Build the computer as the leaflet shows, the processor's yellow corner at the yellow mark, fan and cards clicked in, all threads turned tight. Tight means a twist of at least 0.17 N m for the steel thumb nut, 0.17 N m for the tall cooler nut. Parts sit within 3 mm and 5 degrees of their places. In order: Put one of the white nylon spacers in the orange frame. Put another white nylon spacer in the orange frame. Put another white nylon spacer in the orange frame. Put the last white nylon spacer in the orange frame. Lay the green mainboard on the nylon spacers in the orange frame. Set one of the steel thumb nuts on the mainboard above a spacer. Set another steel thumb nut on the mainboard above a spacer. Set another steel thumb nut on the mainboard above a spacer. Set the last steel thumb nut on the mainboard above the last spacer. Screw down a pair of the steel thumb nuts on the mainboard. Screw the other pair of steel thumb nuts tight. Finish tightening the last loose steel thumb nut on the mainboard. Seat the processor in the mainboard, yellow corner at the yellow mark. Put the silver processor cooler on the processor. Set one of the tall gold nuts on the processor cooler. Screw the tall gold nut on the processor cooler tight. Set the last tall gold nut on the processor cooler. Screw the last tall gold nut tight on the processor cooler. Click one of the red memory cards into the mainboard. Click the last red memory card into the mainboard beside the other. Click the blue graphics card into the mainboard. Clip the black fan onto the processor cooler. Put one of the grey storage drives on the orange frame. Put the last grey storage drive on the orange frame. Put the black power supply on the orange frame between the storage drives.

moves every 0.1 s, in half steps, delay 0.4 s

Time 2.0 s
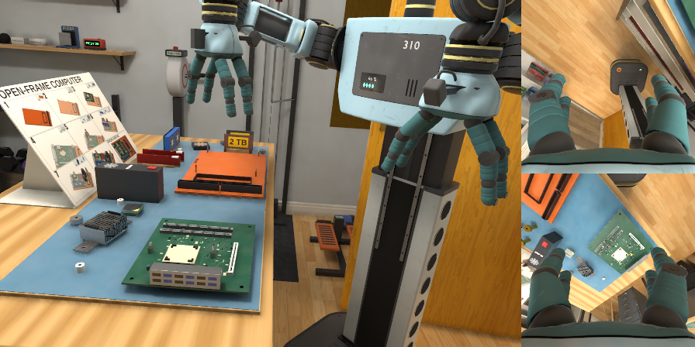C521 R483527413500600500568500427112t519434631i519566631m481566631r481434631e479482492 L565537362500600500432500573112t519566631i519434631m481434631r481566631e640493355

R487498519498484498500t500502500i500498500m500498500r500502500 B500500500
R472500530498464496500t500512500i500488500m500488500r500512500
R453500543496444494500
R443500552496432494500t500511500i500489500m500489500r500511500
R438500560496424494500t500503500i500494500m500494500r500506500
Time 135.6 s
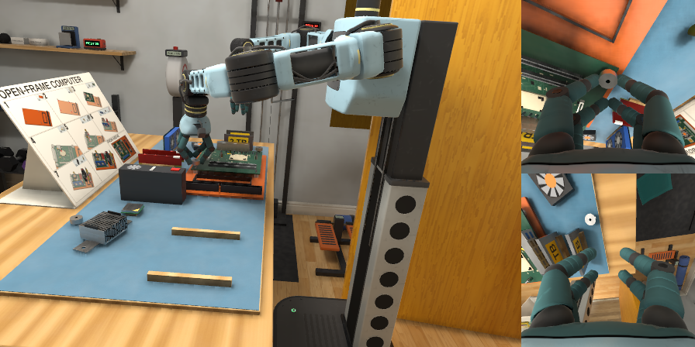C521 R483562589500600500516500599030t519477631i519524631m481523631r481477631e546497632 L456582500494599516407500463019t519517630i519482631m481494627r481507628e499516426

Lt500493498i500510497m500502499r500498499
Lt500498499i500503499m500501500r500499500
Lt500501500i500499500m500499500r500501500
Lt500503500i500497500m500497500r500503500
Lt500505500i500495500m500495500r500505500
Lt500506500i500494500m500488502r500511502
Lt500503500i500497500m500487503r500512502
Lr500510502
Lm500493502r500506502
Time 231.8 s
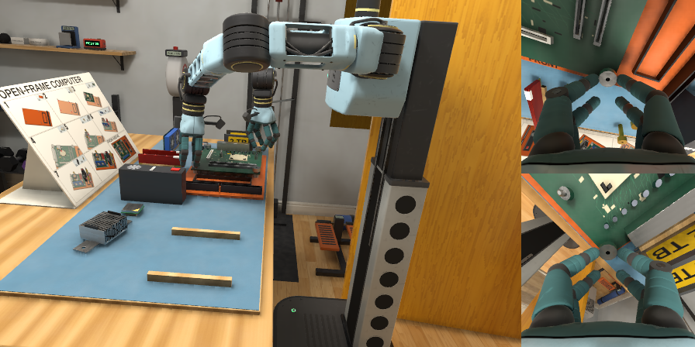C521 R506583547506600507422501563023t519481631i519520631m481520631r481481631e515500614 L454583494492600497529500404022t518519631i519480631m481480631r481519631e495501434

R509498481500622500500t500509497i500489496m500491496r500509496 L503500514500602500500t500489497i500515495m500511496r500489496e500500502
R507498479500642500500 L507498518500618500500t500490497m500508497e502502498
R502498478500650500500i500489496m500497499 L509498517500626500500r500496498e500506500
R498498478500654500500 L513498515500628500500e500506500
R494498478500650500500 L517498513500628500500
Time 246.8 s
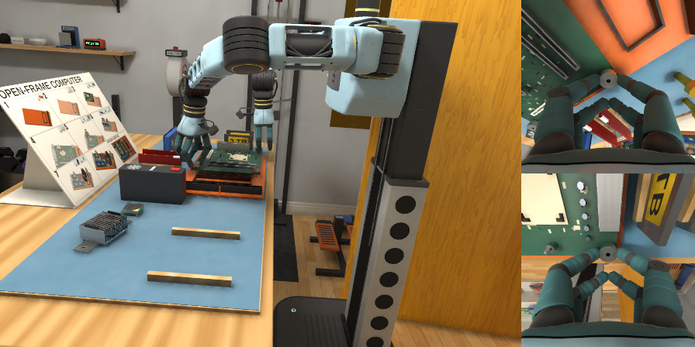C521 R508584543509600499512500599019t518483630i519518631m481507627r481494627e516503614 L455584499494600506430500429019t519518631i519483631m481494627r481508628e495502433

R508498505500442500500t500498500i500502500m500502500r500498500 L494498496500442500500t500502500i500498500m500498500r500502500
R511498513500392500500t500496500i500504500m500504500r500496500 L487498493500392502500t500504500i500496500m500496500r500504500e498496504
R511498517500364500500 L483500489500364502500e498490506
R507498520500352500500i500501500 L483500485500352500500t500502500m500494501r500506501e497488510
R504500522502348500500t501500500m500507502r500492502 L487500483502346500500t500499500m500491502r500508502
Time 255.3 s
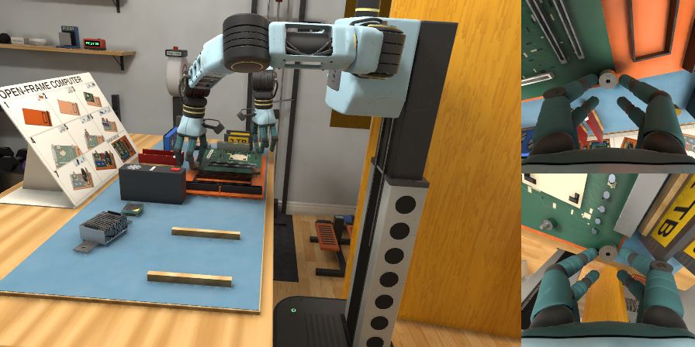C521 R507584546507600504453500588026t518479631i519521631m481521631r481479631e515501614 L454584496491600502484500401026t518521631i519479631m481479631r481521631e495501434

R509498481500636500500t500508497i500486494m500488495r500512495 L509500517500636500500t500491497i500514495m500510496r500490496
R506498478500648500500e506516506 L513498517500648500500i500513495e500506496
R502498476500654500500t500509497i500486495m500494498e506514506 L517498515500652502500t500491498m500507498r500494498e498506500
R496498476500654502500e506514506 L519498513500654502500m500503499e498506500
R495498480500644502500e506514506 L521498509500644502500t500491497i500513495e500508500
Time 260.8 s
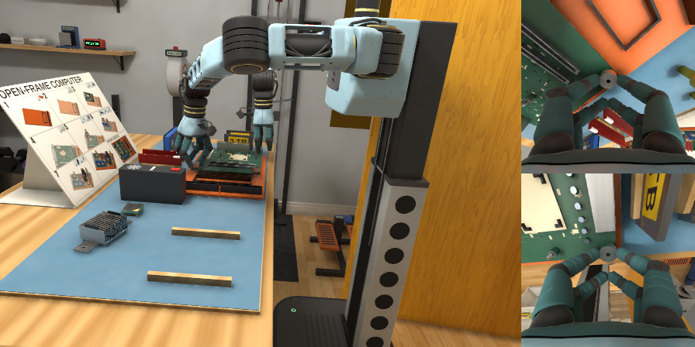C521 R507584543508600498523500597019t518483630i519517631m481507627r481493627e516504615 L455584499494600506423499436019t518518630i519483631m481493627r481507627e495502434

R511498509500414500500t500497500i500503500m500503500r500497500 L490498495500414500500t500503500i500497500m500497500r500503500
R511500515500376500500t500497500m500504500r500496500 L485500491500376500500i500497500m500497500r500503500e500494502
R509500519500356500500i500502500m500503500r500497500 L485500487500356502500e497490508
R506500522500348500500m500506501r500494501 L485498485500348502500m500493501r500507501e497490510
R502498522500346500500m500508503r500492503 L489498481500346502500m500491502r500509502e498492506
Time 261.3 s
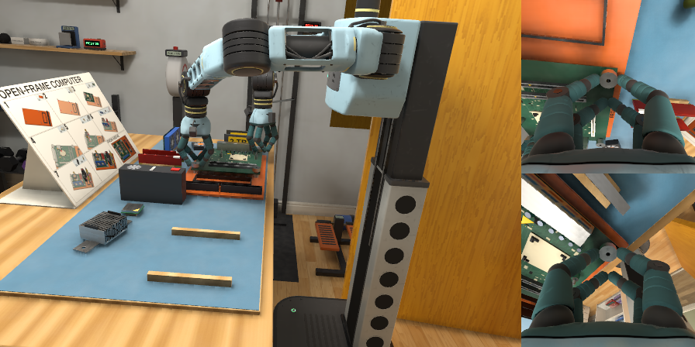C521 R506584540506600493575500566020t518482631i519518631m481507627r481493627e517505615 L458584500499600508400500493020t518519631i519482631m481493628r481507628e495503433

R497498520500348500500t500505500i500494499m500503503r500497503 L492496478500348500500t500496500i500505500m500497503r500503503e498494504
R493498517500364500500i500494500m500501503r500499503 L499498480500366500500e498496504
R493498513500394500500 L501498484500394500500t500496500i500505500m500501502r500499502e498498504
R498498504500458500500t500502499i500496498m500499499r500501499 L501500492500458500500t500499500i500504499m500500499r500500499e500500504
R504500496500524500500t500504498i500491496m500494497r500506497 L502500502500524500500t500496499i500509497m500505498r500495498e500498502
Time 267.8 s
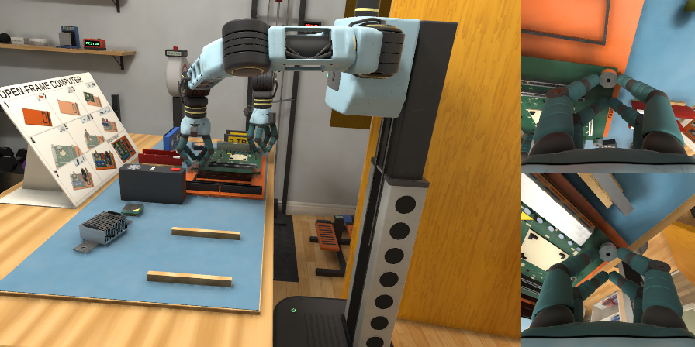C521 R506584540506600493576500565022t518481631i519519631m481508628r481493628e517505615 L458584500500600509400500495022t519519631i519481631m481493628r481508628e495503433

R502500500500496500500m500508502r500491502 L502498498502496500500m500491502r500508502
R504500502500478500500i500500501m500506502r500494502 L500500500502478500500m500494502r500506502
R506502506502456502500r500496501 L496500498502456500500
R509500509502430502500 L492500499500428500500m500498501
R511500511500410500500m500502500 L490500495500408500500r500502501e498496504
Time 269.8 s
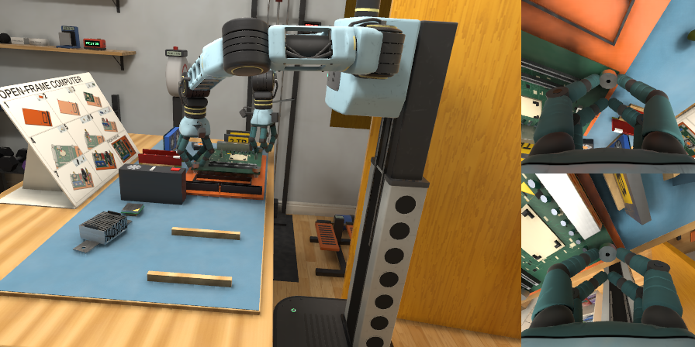C521 R507584542507600496550500587019t518482631i519517631m481507627r481492627e517505615 L456585500497600508408500462019t519518631i519483631m481494627r481507627e495503433

hold
R502498500500500500500
hold
R502498500500498500500t500504499i500493498m500499500r500501500 Lt500495499i500506498m500501500r500499500
R502498500500496500500t500501500i500501500m500501500r500501500 L502498500500496500500t500499500i500499500m500499500r500499500
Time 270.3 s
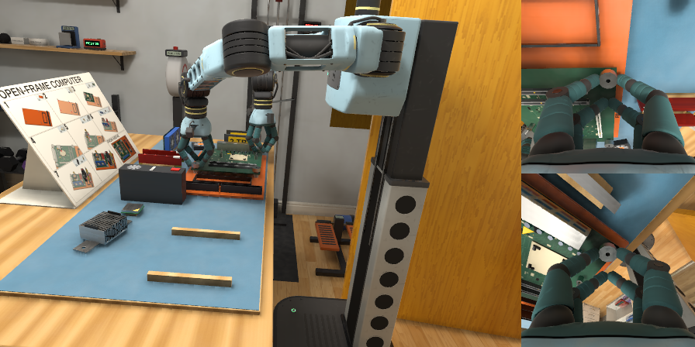C521 R506584540505600493582500557019t518482631i519517631m481506628r481492627e517505615 L458585500500600509400500504019t519518631i519483631m481493627r481507627e495504433

R504498500500494500500t500498500i500502500m500502500r500498500 L502498500500494500500t500502500i500498500m500498500r500502500
R504498500500492500500t500496500i500504500m500504500r500496500 L502498500500492500500t500504500i500496500m500496500r500504500
hold
R502500500500494500500t500498500i500501500m500504501r500496501 L502498498500494500500i500499500
R504500500500484500500t500501500m500509502r500493502 L500498498500484500500t499500500m500493502r500506502
R506500504500462500500t500501500m500510502r500492502 L496498498500462500500m500491503r500508503
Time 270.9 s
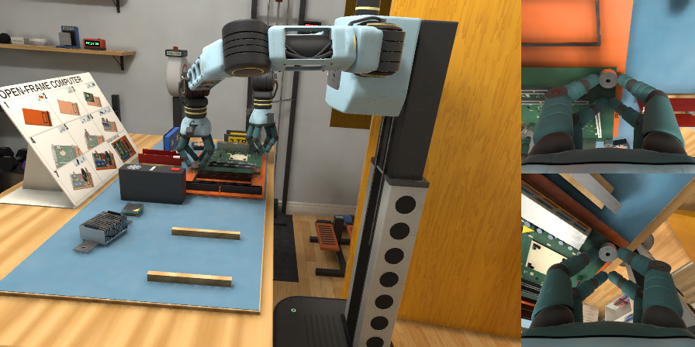C521 R506584540505600493581500559023t518480631i519520631m481507628r481492628e517505615 L458584500501600509400500503023t519519631i519480631m481492628r481508627e495504434

R509500507502434500500i500501500m500509502r500492502 L492498497500434500500m500491503r500508503
R511500511502408500500 L490500495500408500500i500499500m500494502r500506502e498496504
R509500513500390500500t501499500m500503501r500497501 L487500491500390502500m500496501r500504501e498490504
R507498516500380500500m500502501r500498501 L487498489500380502500e498490504
R505498516500376500500 L489498487500378500500e500492502
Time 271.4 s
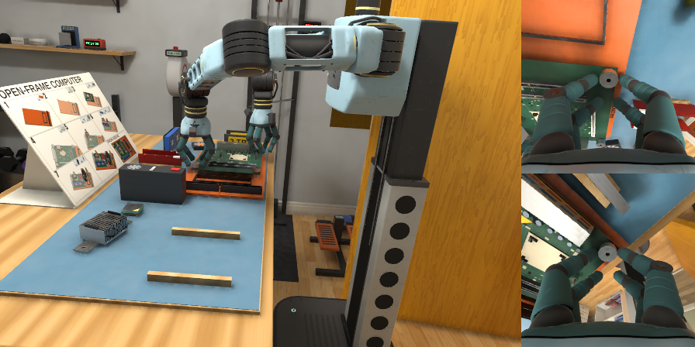C521 R506584540506600493574500567026t518479631i519521631m481516629r481484629e517505615 L458584500500600509400500493027t518522631i519479631m481485629r481515629e495504433

R503498518500376500500 L491498485500376500500m500499500e498494506
R499498516500384500500 L493498484500384500500r500501500e498494506
R497498514500400500500 L495498486500400500500e498496506
R499500508500426500500 L499500490500426500500e498498504
R500500504500458500500 L502500494500458500500
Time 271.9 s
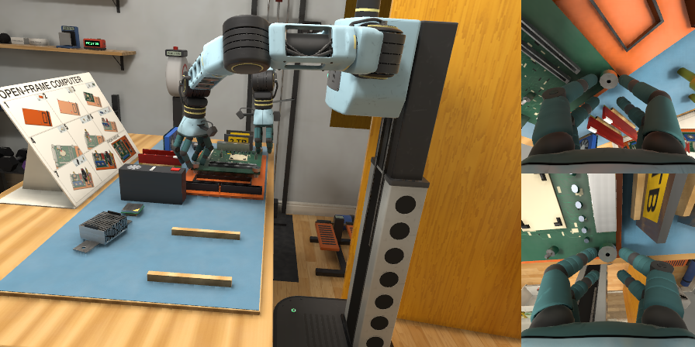C521 R508584544508600500499500600028t519478631i519522631m481521631r481479631e516503614 L455584498493600505439500421027t518521631i519478631m481479631r481521631e495502434

L502500496
R502498500502494500500
hold
hold
R500500500500500500500t500505500i500495500m500495500r500505500 L502498498500498500500t500495500i500505500m500505500r500496500
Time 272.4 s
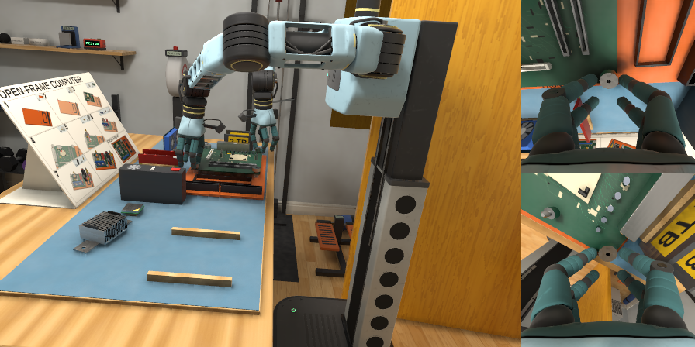C521 R507584546507600505446500584028t519478631i519522631m481522631r481479631e515501613 L454584496491600501491500400027t518521631i519478631m481479631r481522631e495501434

Rt500509500 Li500509500
Rt500504500i500495500m500495500 Lt500495500i500504500r500496500
Rt500499500i500498500m500495500r500505500 L500498500t501500500i500499500m500505500r500496500
Ri500500499m500495500r500505500 L500500500500502500500m500505500r500496500
R502500500500506500500t500509497i500489496m500490496r500509496 L502500502500506500500r500496500
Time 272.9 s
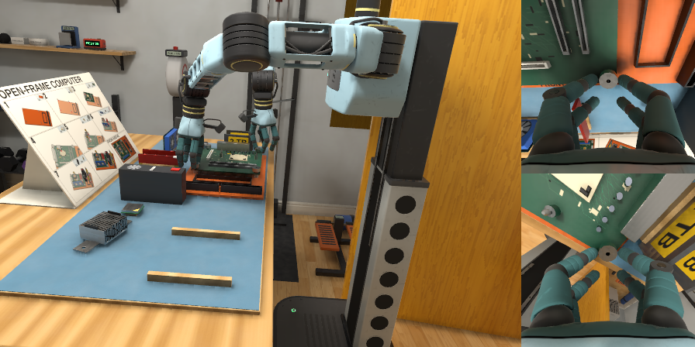C521 R507584546507600505444500583024t519480631i519520631m481520631r481480631e515501613 L454584496491600500494500400023t518519631i519480631m481480631r481520631e495501435

R504500496500528500500t500523490i500470485m500473484r500526485 L502500504500528500500t500492497i500510497m500508497r500492497
R505498492500556500500t500533482i500457470m500461470r500538471 L505498508500556502500t499479491i500529487m500525486r500475487
R505498488500588502500t500534480i500455466m500466471r500534472 L507498512502588502500t499469482i500543471m500538471r500462472
R505498484500610502500i500455465e504508504 L509498515500610500500t500467480i500546465m500535470r500465471e498506500
R503498484500612502500m500468473 L511498515500612500500e502504498
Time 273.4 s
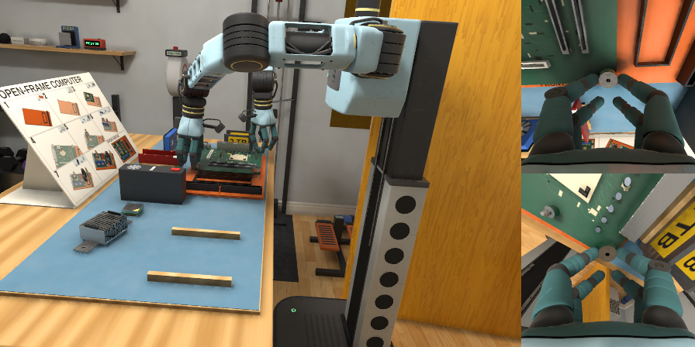C521 R507584546507600505445500584020t519482631i519518631m481510630r481489629e515501613 L453584496492600501492500400023t519519632i519480631m481487631r481514631e495501435

R501498486500598500500 L511496511500596500500m500533472e498502504
R501498490500564500500 L511496507500564500500
R502498496500534500500
hold
R502498500
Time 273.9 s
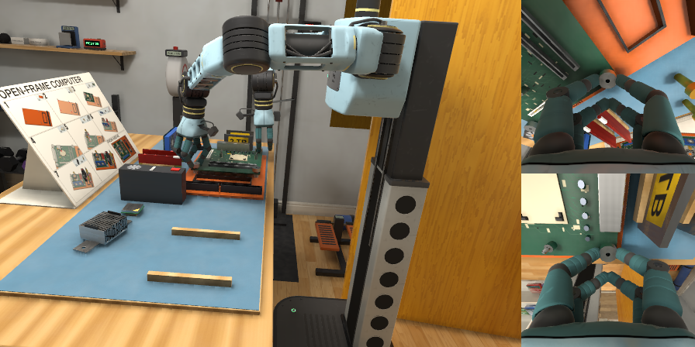C521 R508585544509600501499499600016t519484630i519516630m481504626r481495626e516503614 L454585498493600505439500421016t519516630i519483631m481496627r481505627e495502434

hold
hold
R500498498500522502500 L506498502500524500500
R500498494500546502500 L510498503500548502500
R495498490500576502500 L514498505500576502500
R493498488500594500500 L516498505500594500500
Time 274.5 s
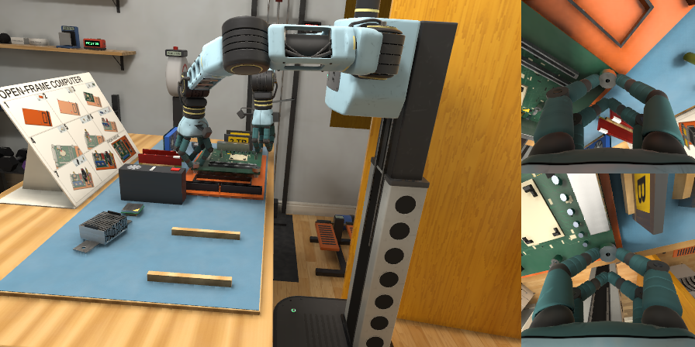C521 R508585542509600498527499596016t519484630i519516630m481504626r481495626e516504614 L455585499495600507419500441017t520516630i519483631m481496627r481506627e495502434

R493498490498594500500 L516498503498594500500e500506502
R493498492498582502500e504504504 L516498501500582500500e500502504
R496498494500554502500 L512498499500554500500
hold
R500498500500512500500
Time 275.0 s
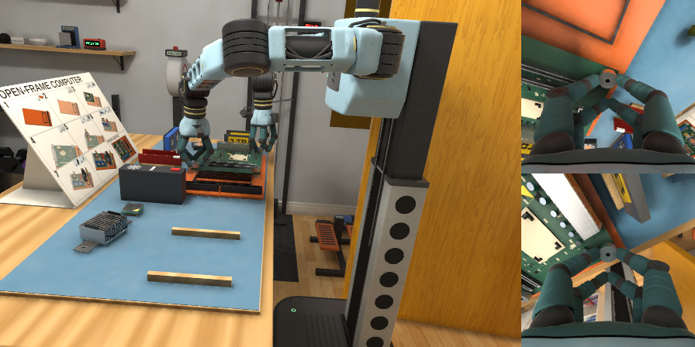C521 R507585541507600496558499581016t519484630i519516630m481504626r481495626e516505615 L457585500497600509404500472017t520516630i519483631m481496627r481506627e495504433

hold
Lt498468482i501546464
R502498500
R504498500500494500500t500518493i500473487m500482489r500518489 L502498494498496502500t500483493i500526486m500519488r500481488
R504498500502484500500t501500500i500501500m500499500r500499500 L502498494498490502500t501501500i500499500m500501500r500501500
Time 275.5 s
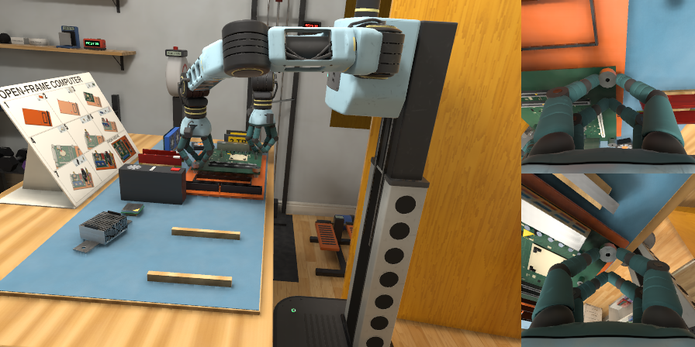C521 R506585540505600493583500555017t519484630i519516630m481504626r481495626e517506615 L458585501501600509400500509017t520516630i519483631m481496627r481506627e495504433

R506498502502474500500t500498500i500502500m500502500r500498500 L502498494498486500500t502503500i500497500m500498500r500502500
R506498502500468500500t500496500i500504500m500504500r500496500 L502498494500482500500t501504500i500495500m500496500r500504500
R506498502500470500500 L500498494500484500500
R506498502500478500500 L500498496500486500500t501501500
R506498502500472502500t500501500m500508502r500493502 L500500498500478500500i500501500
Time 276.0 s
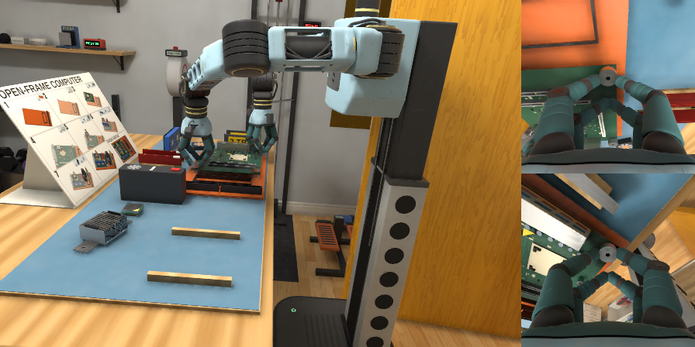C521 R506584540505600493582500557018t518483631i519517631m481505627r481494627e517506615 L459584501501600509400500509016t518516630i519483630m481496627r481506627e495504434

R506500504500456500500t500500501m500510503r500491503 L496500498500458500500i500501500
R507500508500428500500t500499500m500510503r500491503 L492500497500430500500
R509500511500402500500t500499500i500501500m500507502r500493502 L488498495500402500500e500492502
R507498516500384500500m500505502r500495502 L487498491500384500500e498488506
R505498518500376500500m500503501 L487498489500374500500e498488506
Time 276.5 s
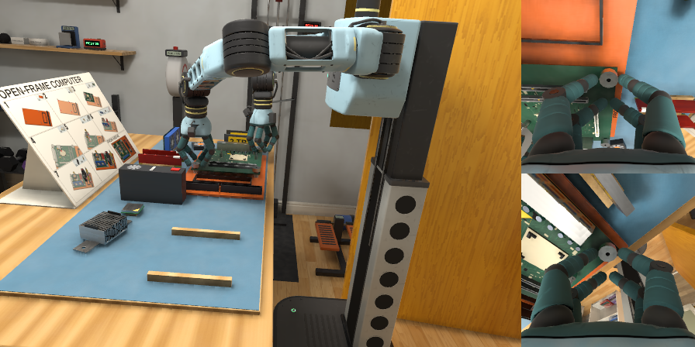C521 R506584541506600494569500572026t518479631i519521631m481510627r481489627e517505615 L458584500500600509400500497025t520521630i519479631m481492627r481510627e495504433

R501498518500372500500e491480493 L489498485500372500500e498492506
R499500518500370500500e491482493 L491500483500370500500e498494506
R497498516500378500500m500501500 L493498482500380500500m500497501r500503501e498494506
R495500514502394500500 L497498484500394500500t499500500i500499500m500491502r500507502e496498506
R495498508502424500500 L499498488500422500500m500489503r500509503e498498504
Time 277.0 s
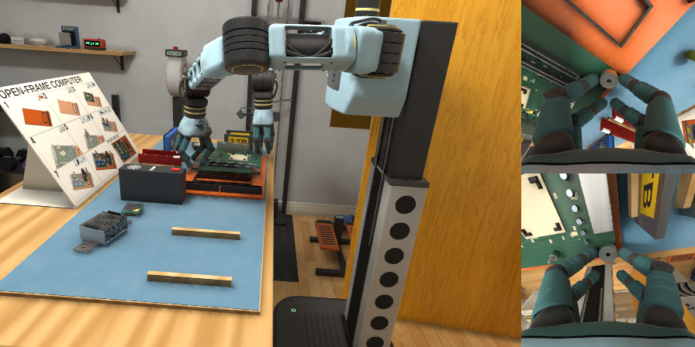C521 R507584543508600498518500598027t518479631i519522631m481520631r481480630e516503614 L456584500495600507418500443025t520521630i519480630m481492627r481510627e495502434

R498500504500456500500
hold
R502500500
L504500500500498500500
hold
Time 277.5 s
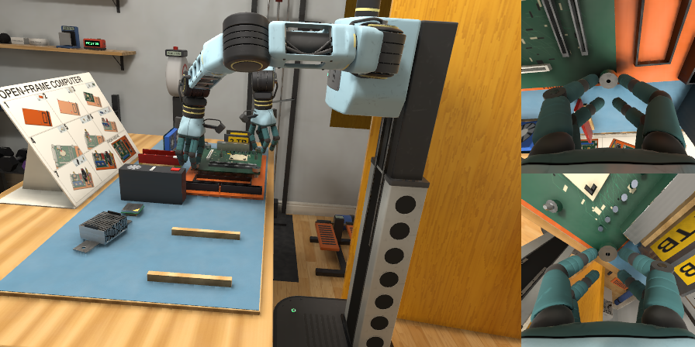C521 R507584547507600506434500575027t518479631i519522631m481522631r481479631e515500613 L454584496491600501494500400025t519521630i519479631m481485629r481516629e495501434

hold
hold
R502498500500498500500t500504500i500496500m500495500r500505500 L502498498500498502500t500497501i500504501m500503501r500497501
R500498500500496500500 L500498496500496502500
Rt500504500i500496500r500505500 Lt500499501m500503501r500497501
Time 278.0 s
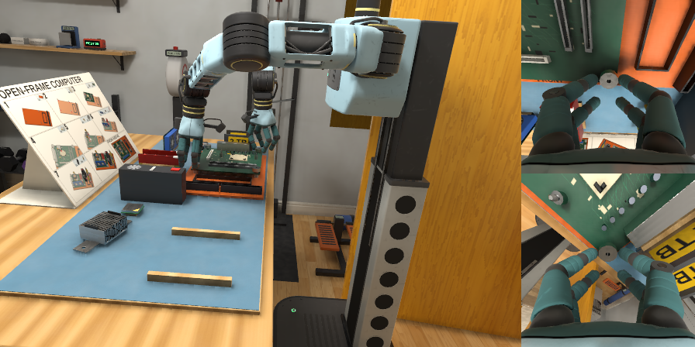C521 R506584547506600506428500569027t518479631i519522631m481522631r481479631e515500613 L454584496491600500502500400026t519521630i519479631m481481630r481519630e495501435

Rt500499500i500496500m500495500r500505500 L500498498t500502500i500501500m500504500r500496500
R502498500t500499500i500496500m500495500r500505500 Lt500493497i500510496m500508497r500492497
R502498498502502502500t500507498i500492497m500492497r500509497 L502498500500504500500t500480491i500530485m500526486r500474486
R504498496502518502500t500521491i500474487m500474486r500526486 L502498504500526500500t500474488i500537478m500533479r500467479
R506498494500536500500t500531483i500460472m500462472r500538471 L503498508500556500500m500526483r500474483
R507498491500560500500t500533480i500456467m500465471r500535470 L505498512500590500500t499473486i500540474m500526481r500474481
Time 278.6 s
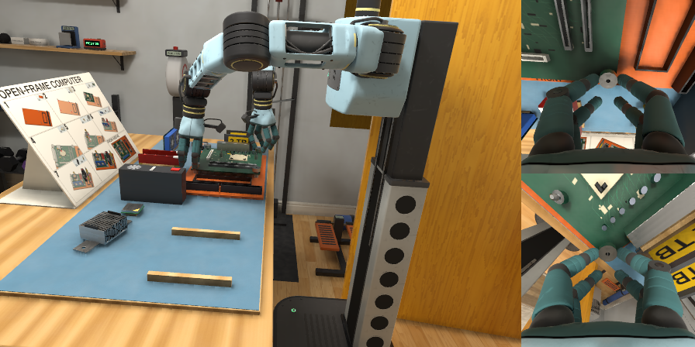C521 R506584547506600506427500568021t518481631i519519631m481517631r481483631e515500613 L454584495491600500504500400022t519519631i519481632m481483631r481517631e495501434

R507498491500574500500i500456466 L509498515500612500500t499470483i500543469m500529477r500471477e498506502
R507498489500576502500t501532481i500456466 L517498513500612500500t500470482i500546464m500532473r500468473e500502500
R507498491500566502500m500467472 L519498509500598500500t500471483
R506498494500544502500 L514498505500566500500
Li500545465
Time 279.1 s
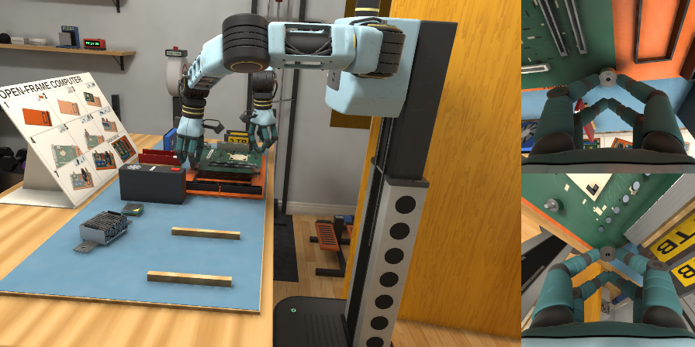C521 R507584547507600506439500579016t518484630i519516630m481505627r481496627e515501613 L453584497491600502479500402016t519516630i519483631m481495626r481505626e495502434

R502496498500510500500
hold
hold
hold
R504498498500512500500
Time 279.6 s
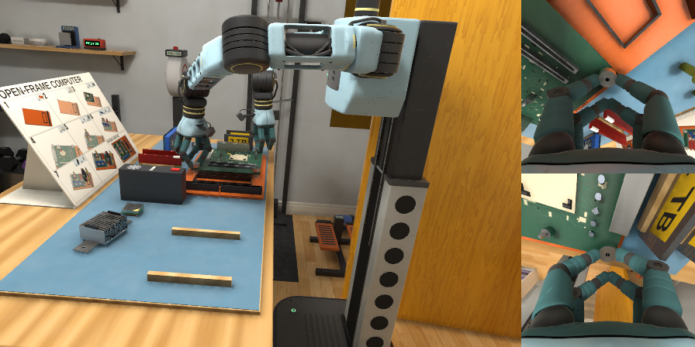C521 R507585545508600503474499597016t517484630i519516630m481505627r481496627e515502614 L454584499494600507428500431016t520516629i519483631m481495626r481505626e495502434

R504498496500524502500
R504498494500532502500
R504498494500532502500
R504496496498524500500
hold
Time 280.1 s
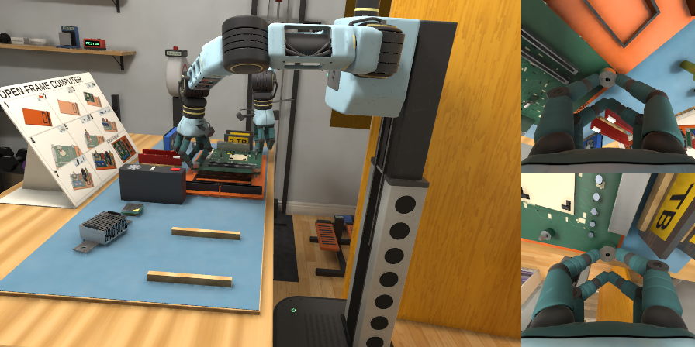C521 R507584545509600503476499597016t517484630i519516630m481505627r481496627e515502614 L454584499494600507427500432016t520516629i519483631m481495626r481505626e495502434

R502498498500508500500
hold
Ri499456465
Ri499456465
Ri499456465 L506498500500510500500i501546464
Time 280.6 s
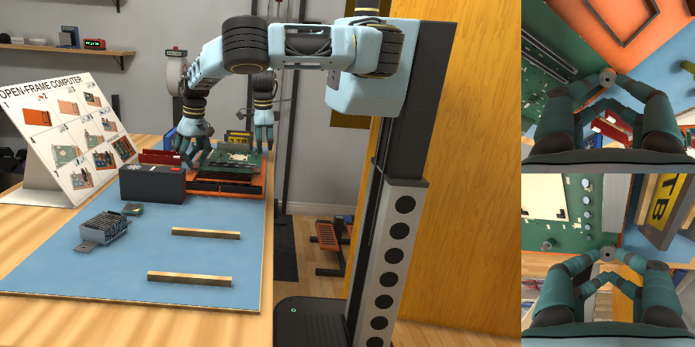C521 R508584544509600501493500600016t517484630i519516630m481505627r481496627e516503614 L454584499494600507427500432016t520516629i519483631m481495626r481505626e495502434

Ri499456465 L508498499500520500500
Ri499456465 L508498501500530500500
Ri498456465 L510498501498532500500
Ri498456465 L508498499498528500500
Ri498456465 Li501546464
Rt502532481i498456465 Lt498470483i501546464
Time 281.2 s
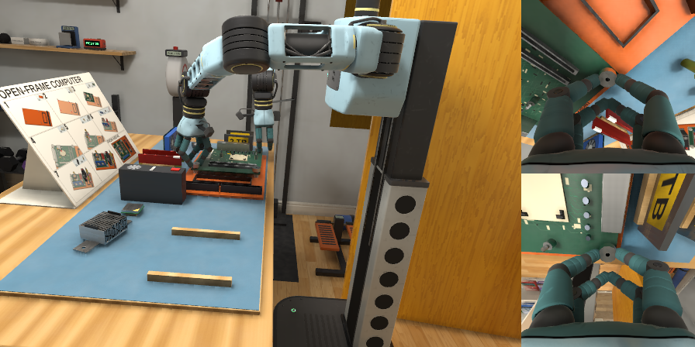C521 R508585544509600501494499600016t517484630i519516630m481505627r481496627e516503614 L455584499494600507424500435016t520516629i519483631m481495626r481505626e495502434

Ri498456465 Li501544464
Ri498456466 Li501544464
Ri498456465
Rt501525488i498464477m500473481r500527481 Lt501478489i501536476m500526482r500474482
Rt500509497i499486495m500490495r500510495 Lt500492497i500514494m500510495r500490495
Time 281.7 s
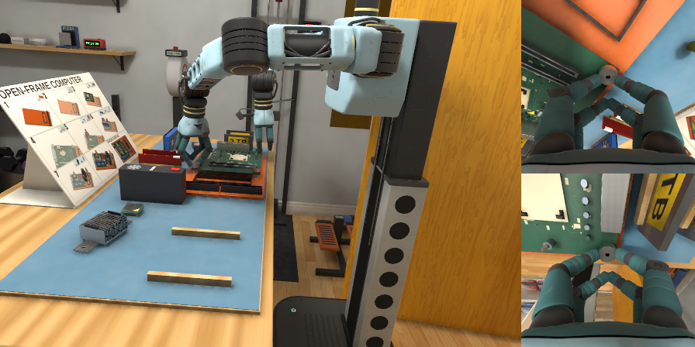C521 R508585544509600501494500600016t517483630i519515630m481505627r481496627e516503614 L455584501495600508415500447013t518515629i519485630m481495626r481505626e495503434

Rt500499500i500501500m500501500r500499500 Lt500501500i500499500m500499500r500501500
Rt500497500i500503500m500503500r500497500 Lt500503500i500497500m500497500r500503500
Rt501496500i500505500m500505500r500496500 Lt500505500i500496500m500495500r500505500
Rt501494500i500506500m500511502r500488502 Lt501507501i500495500m500489502r500511502
Ri500506500m500512503r500487503 Lt501508501i500495499m500487503r500512503
R502498500t501499500i500503500m500511503r500488503 Lt501504501i500496500m500489503r500511503
R502494500m500507502r500492502 Lt501500501i500499500m500492502r500508502
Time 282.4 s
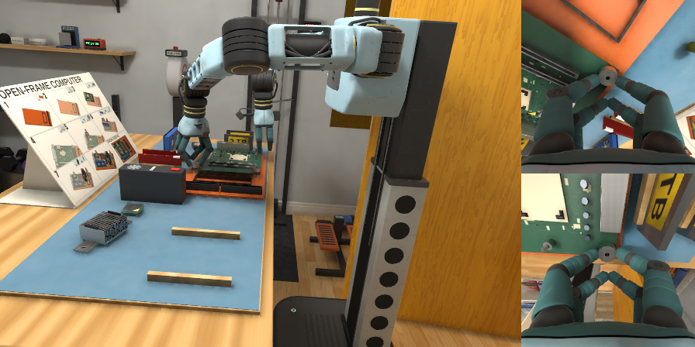C521 R508584544509600501495500600021t517481631i519518631m481507627r481493628e516503614 L455584500495600508415500448019t517517629i519482631m481493627r481507627e495503434

R498474500500506500500m500505501
R490452499500516500500 Lm500497501r500503501
R472436498500536500500r500498500e507470508 Le498502502
R456436495500558500500e504472504 L504494498
R444448496500574500500e500474498 L507476487
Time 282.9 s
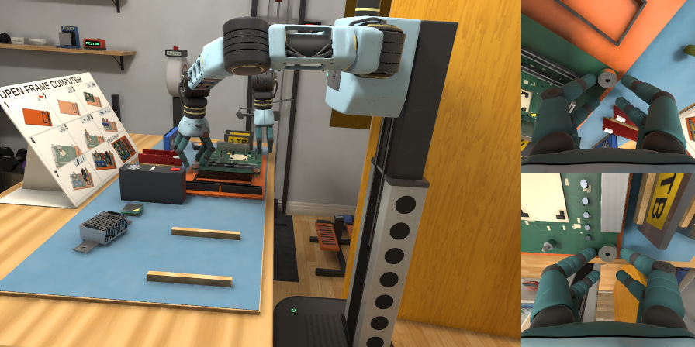C521 R508584544509600501495499600032t518476631i519524631m481520630r481480630e516503614 L455584499495600507415500448032t518525630i519476631m481480630r481519630e495503434

R440464496500580500500e498484496 L512456471
R440478496500582500500 L522450438500500498500
R439488494500582502500 L532454406498502498500e530468414
R439494494500582502500 L540460383496502496500e543466399
R437498494500582502500 L543464373496500496500e553470396
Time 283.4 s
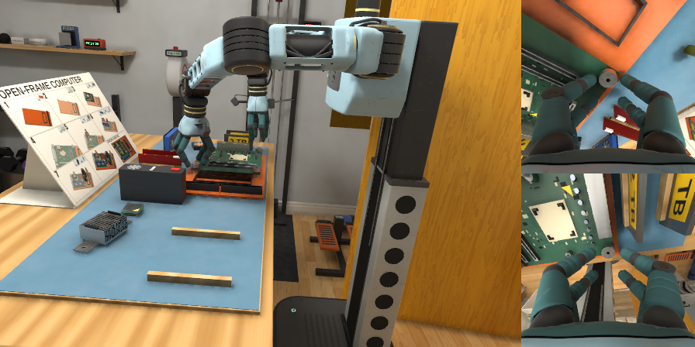C521 R501573544508600498523500597031t519477631i519524631m481523631r481477631e517498615 L456583499495600507415500448030t519523631i519477631m481477631r481523631e495502433

R437500494500584502500 L545466371496500496500e563480395
R438498496500584500500 L543466371496500496500e571486399
R438498496500582502500 L545464371494500496500e578488406
R440498496500582502500 L545464371494500494500e584494412
R440500496500582502500 L545466371e591498420
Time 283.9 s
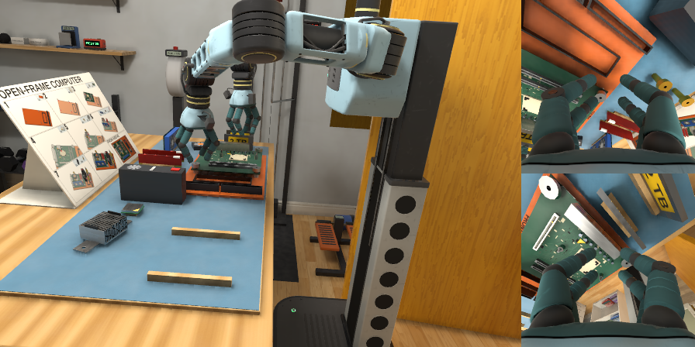C521 R489571543506600494570500572031t519477631i519524631m481523631r481476631e516497614 L461575484495600506414499448030t519523631i519477631m481477631r481523631e502495415

R438500496500582502500 L545466371496500494500e595504427
R438504498500582502500 L545466373494500496500
R438508498500582502500 L544468379494500496500
R440518498500582502500 L537480399
R442530496500578502500 L527494426496500496500
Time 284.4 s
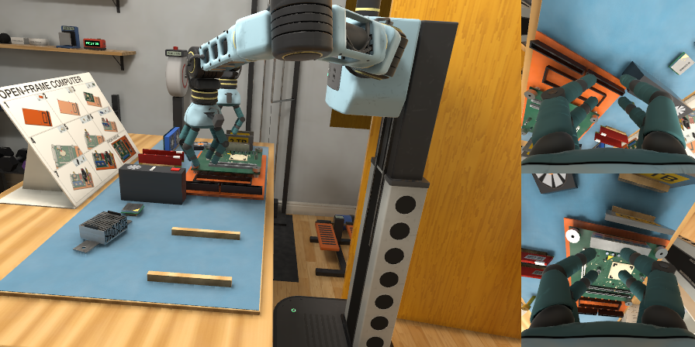C521 R474571542501600492599500514031t519477631i519524631m481523631r481476631e512497610 L470567454497600504414499448030t519523631i519477631m481477631r481523631e519493395

R452538497500564502500 L517502455
R464540500500548502500
R482530501500528502500
hold
hold
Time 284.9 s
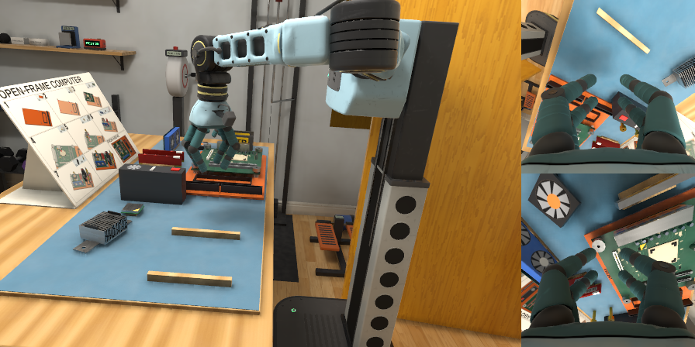C521 R462573541497600493592500461031t519477631i519524631m481523631r481476631e508499604 L478562433498600502414499448030t519523631i519477631m481477631r481523631e539496384

R502500502
hold
hold
hold
L502498502
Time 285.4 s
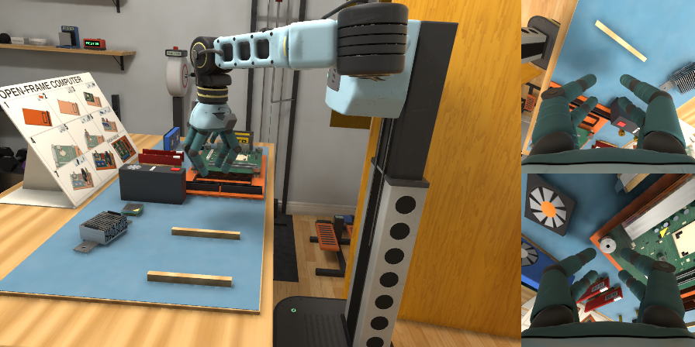C521 R456579541495600494578500438031t519477631i519524631m481523631r481476631e506501601 L479562429500600500414500448030t519523631i519477631m481477631r481523631e540497383

R504498504 L502498504
hold
hold
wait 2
R500510502498510500500
R500520502498518500500
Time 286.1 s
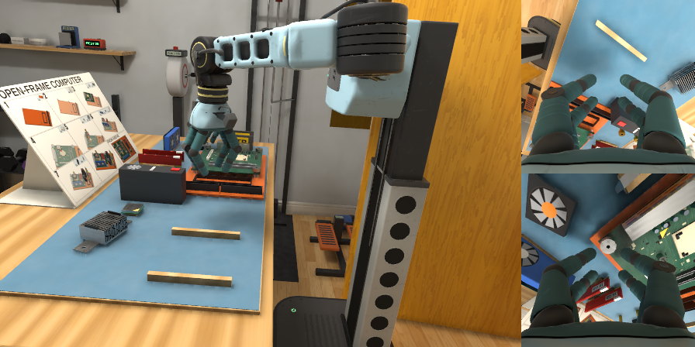C521 R456579541494600494578501438031t519477631i519524631m481523631r481476631e506501601 L479562429500600500414500448030t519523631i519477631m481477631r481523631e540497383

R500526502498524500500
R500524502498522500500t500499500
R500518504498518500500t500505499i500491498m500491498r500509498
R500514504500512500500t500502500i500498500m500499500r500502500
Rt500508498i500488497m500488497r500512497
Rt500499501i500502501m500503501r500498501
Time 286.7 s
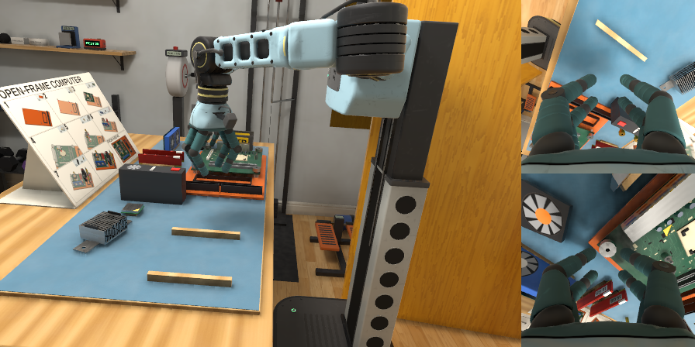C521 R456582541494600494572500431031t519477631i519524631m481523631r481476631e506503601 L479562429500600500414500448030t519523631i519477631m481477631r481523631e540497383

Ri500503501r500497501
hold
Rm500503501
hold
Rt500505500i500496500m500496500r500504500
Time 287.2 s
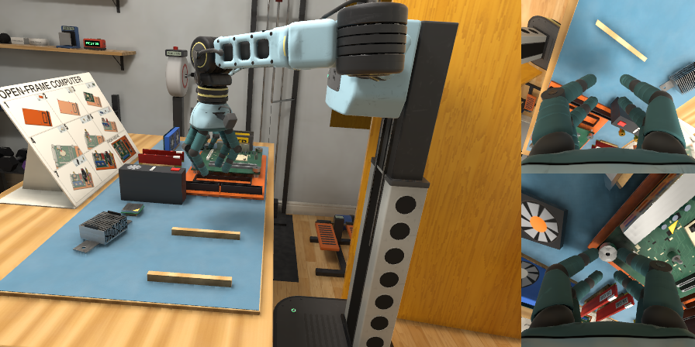C521 R456584541494600494567500426023t519480630i519519630m481517630r481483630e506504601 L479562429500600500414500448030t519523631i519477631m481477631r481523631e540497383

R504498500500498500500m500495500
Rt500505500i500495500m500495500r500505500
Rt500499500i500500501m500495500r500505500
R502498500i500501500m500495500r500504500
Rt500508497i500489496m500491497r500509497
R500498502498516500500t500522491i500470485m500474486r500526486
R498500506498542500500t500532482i500457470m500462471r500538471
